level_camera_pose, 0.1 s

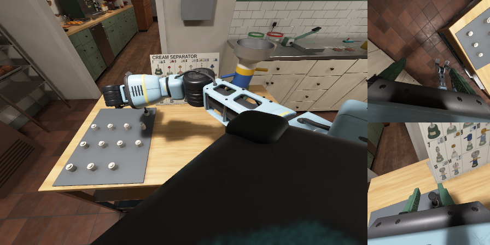R -231 385 542, 11 57 82, 99 -1 -12, 45. L -566 214 -42, 0 100 0, 77 0 64, 110. Base. Head -40 48. Camera 1374, 0 74 67, 100 0 0
R442596385511557582599499488045 L358554239500600500577500564110 B500500500 E500500

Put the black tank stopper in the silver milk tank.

R443597386
